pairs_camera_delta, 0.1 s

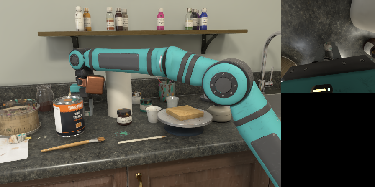R -224 80 945, 2 97 24, 100 -3 6, 23. Camera 337, -2 -97 -24

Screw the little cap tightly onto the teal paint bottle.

position x=+12 y=-56 z=-24 rotation rx=+4.1 ry=+3.9 rz=+1.0 grip=-23
